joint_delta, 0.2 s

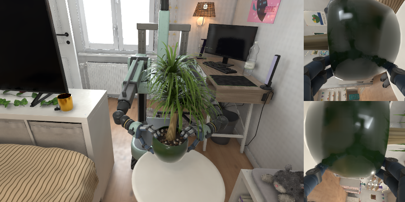R joints 6 73 129 91 -60 -111, 711 -24 758, 57 81 -14, 0 17 99, 86, tips 0 -60 146, 12 44 148, -12 42 148. L joints 17 73 144 88 -72 -108, 698 120 758, 54 -83 -13, -4 13 -99, 87, tips 0 66 144, 12 -39 147, -12 -38 147. Torso joints 448. Camera 1327 -18 1293, -89 -3 -46, -5 100 3

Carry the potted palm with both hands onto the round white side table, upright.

R452458538555516451486t500531501i500488499m500488499 L522460536518484460485t500473502i500511499m500511499
